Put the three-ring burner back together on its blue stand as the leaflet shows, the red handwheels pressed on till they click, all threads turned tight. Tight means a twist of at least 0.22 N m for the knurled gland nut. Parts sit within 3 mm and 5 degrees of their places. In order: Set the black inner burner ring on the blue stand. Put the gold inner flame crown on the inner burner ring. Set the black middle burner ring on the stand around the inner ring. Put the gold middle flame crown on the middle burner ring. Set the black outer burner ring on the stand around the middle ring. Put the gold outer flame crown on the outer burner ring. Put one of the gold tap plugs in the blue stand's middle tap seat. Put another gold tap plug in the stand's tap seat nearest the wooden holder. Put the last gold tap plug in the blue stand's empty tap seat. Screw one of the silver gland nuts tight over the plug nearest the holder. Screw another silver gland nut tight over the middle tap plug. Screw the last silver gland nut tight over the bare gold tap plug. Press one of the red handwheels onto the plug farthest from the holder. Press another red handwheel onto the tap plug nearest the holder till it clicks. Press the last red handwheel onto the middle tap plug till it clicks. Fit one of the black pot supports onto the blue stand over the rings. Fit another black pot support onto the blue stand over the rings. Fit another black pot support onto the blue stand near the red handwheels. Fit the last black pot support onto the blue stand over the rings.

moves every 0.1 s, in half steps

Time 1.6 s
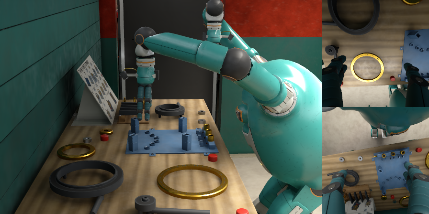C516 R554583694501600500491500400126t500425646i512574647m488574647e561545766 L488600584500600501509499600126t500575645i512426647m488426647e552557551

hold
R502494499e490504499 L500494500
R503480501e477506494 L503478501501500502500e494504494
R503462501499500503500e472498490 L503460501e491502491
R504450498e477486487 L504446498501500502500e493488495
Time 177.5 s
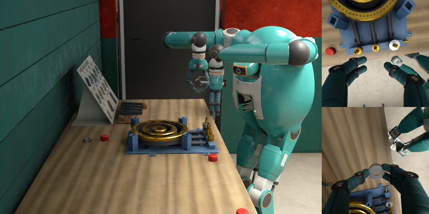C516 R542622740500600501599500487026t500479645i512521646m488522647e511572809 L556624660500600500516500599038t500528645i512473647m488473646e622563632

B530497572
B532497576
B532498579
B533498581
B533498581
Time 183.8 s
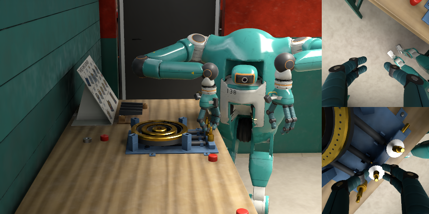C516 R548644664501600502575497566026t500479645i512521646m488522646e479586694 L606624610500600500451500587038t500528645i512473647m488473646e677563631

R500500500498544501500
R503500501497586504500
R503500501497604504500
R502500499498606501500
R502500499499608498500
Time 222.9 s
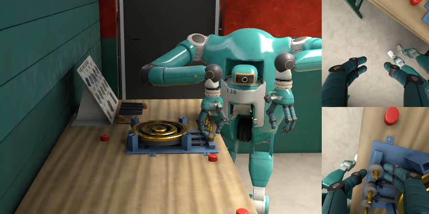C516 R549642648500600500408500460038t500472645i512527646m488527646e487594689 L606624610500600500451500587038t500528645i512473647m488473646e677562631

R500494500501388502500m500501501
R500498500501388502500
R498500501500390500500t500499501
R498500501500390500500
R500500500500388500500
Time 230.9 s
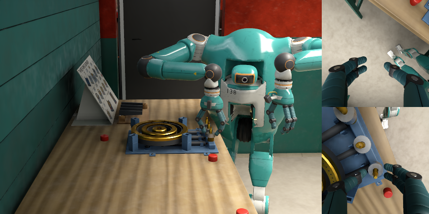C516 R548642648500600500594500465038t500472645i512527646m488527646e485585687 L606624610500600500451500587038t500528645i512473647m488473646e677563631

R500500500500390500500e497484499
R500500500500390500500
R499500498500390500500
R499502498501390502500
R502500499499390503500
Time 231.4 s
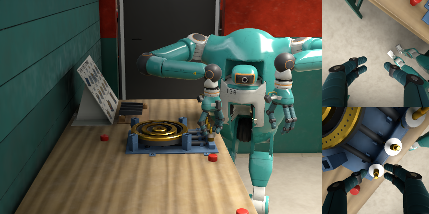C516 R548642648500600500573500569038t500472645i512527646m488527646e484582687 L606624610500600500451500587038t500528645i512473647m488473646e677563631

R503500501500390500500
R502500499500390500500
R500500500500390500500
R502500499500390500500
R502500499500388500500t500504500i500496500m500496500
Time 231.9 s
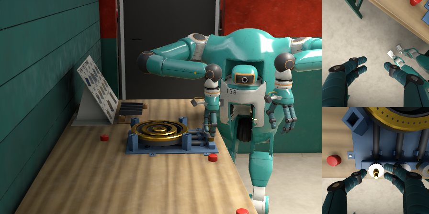C516 R548642648500600500491500600038t500472645i512527646m488527646e485580687 L606624610500600500451500587038t500528645i512473647m488473646e677563631

R503504501499388503500m500495500e503488496
R501510502499398503500t500504500i500495500
R500512500500436500500t500504500i500495500m500495500
R500512500502474499500t500504500i500499500m500501500
Rt500501500m500499500
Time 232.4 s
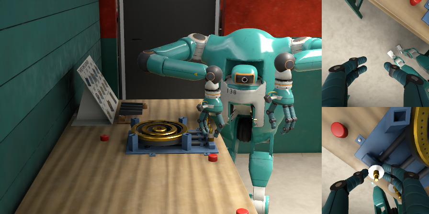C516 R549644648500600500428500570030t500476645i512523647m488523647e485579686 L606624610500600500451500587038t500528645i512473647m488473646e677562631

R500506500500500500500t500508497i500493498m500493498
Rt500516493i500485495m500485495
Rt500522490i500481493m500480493
R500502500500508500500t500521492i500482494
R500500500500546500500t500515495i500487496m500486496
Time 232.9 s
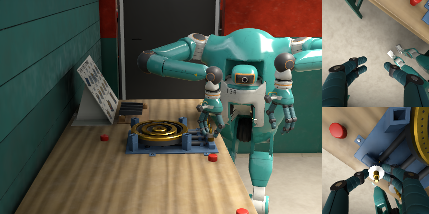C516 R549645648500600500432499574026t500478644i512521646m488522646e485579686 L606624610500600500451500587038t500528645i512473647m488473646e677563631

R498500501500586500500
R498500501499606498500t500514495i500488497m500488497
R499500498499610498500t500515495i500489497
R499502498500610500500
R500502500500610500500e500504500
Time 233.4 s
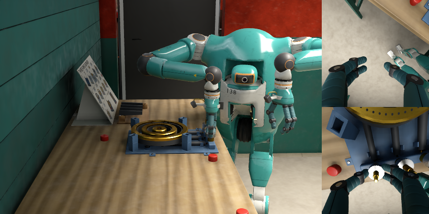C516 R548645648500600501522500598027t500478645i512521646m488522646e485582687 L606624610500600500451500587038t500528645i512473647m488473646e677562631

R500502500500610500500t500517494i500487496m500486496
R500502500499612498500t500519492i500485495m500484494
R500502500499610498500t500522491i500483494m500482494
R500502500500610500500
R500500500500610500500
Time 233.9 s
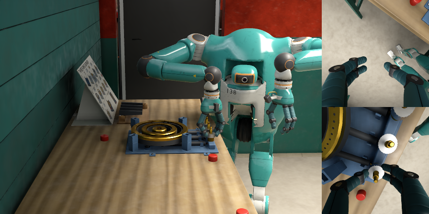C516 R548645648500600500595500532026t500478645i512521646m488521646e485585687 L606624610500600500451500587038t500528645i512473647m488473646e677563631

R500500500500610500500
R500502500499610498500
R500502500499612498500t500519493i500485496m500484495e499508503
R500500500500612500500t500521491i500484494m500483494
R500502500500610500500
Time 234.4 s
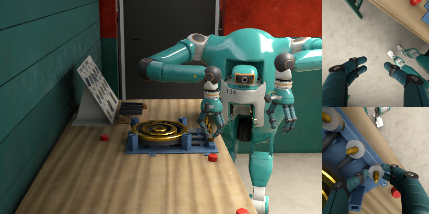C516 R548645649500600500577500437026t500478645i512521646m488521646e485587688 L606624610500600500451500587038t500528645i512473647m488473646e677563631

R500502500500610500500t500519493i500485495m500484495
R500502500499610498500t500516494i500488496m500487496
R499502498499610498500t500518493i500487496m500485495
R499502498500612500500t500520492i500485495m500484495
R499502498500612500500t500522491i500484494m500483494
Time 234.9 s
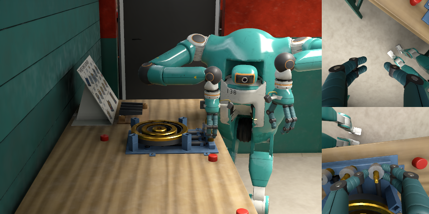C516 R549645649500600500487500401026t500478645i512521646m488521646e486592689 L606624610500600500451500587038t500528645i512473647m488473646e677563631

R499502498500610500500e504514503
R499502498500610500500
R499502498500610500500i500484495
R499502498499610498500
R499502498499610498500t500516494i500488496m500487496
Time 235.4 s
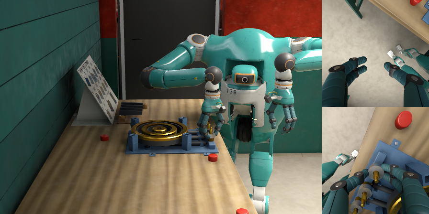C516 R549645648500600500409500458026t500478645i512521646m488521646e487597689 L606624610500600500451500587038t500528645i512473647m488473646e677562631

R497502499500612500500t500506498i500496499m500495499e506516503
R497502499500604500500t500499500i500501500m500501500
R500502500500566500500t500498500i500502500m500502500
R500502500t500498500i500504500m500504500
Rt500498500
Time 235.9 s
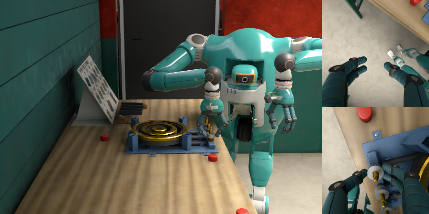C516 R549645648500600500401500517033t500474645i512524646m488524646e489601690 L606624610500600500451500587038t500528645i512473647m488473646e677562631

hold
R501498502500492500500
R501494502500456500500i500501500m500501500
R500490500500414500500t500499500i500502500m500501500e489462492
R500488500500394500500m500502500e485446490
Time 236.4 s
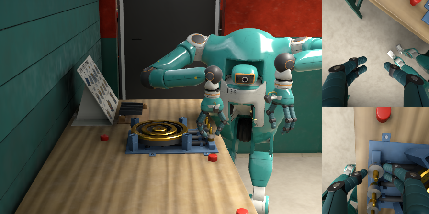C516 R549644648500600500403500475036t500473645i512526646m488526646e487597689 L606624610500600500451500587038t500528645i512473647m488473646e677562631

R500488500500390500500t500498500e489456492
R501494502500390500500e494474497
R498498501500390500500
R498500501501390502500i500501500
R500500500501390502500
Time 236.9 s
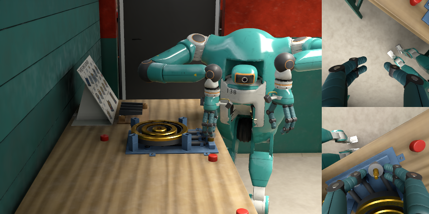C516 R548643649500600500460500408039t500471645i512527646m488528646e485590688 L606624610500600500451500587038t500528645i512473647m488473646e677562631

R499500498500390500500
R497500499500390500500
R498500501500390500500
R500500500500390500500
R500500500500390500500
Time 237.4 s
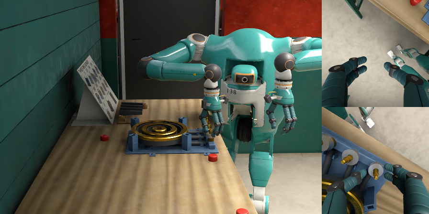C516 R548643649500600500565500424039t500471645i512527646m488528646e485586688 L606624610500600500451500587038t500528645i512473647m488473646e677562631

R499500498501392502500
R499500498501390502500
R501500497500390500500
R500500500500390500500e497482499
R500500500500390500500
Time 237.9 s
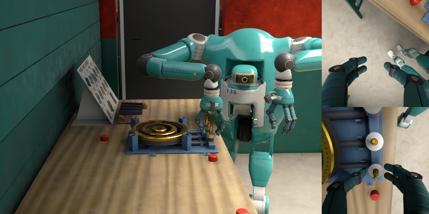C516 R548643648500600500600500504039t500471645i512528646m488528646e484583687 L606624610500600500451500587038t500528645i512473647m488473646e677562631

R501500497500390500500
R499500498500390500500
R502498499498390501500e502502499
R502500499498390501500
R502502499501390502500
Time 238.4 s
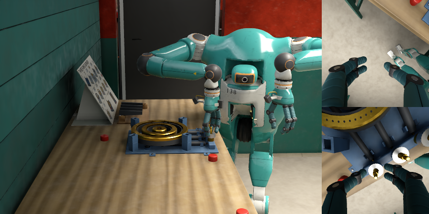C516 R548643648500600500540500592039t500471645i512528646m488528646e485582687 L606624610500600500451500587038t500528645i512473647m488473646e677562631

R500500500501390502500
R503500501500390500500
R501500502500390500500t500503500i500497500m500496500
R500504500500390500500t500507500i500494500m500494500
R500510500500398500500t500505499i500496499m500496499
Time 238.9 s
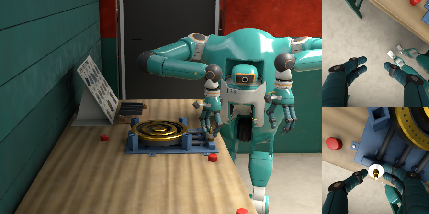C516 R549643648500600500444500583032t500475645i512524646m488524646e485580687 L606624610500600500451500587038t500528645i512473647m488473646e677562631

R500512500500436500500t500501500i500498500m500498500
R500512500500476500500i500496501m500501501
Rt500498501i500497501m500501501
Ri500496500
R502500499498500501500t500506499i500496499m500495499
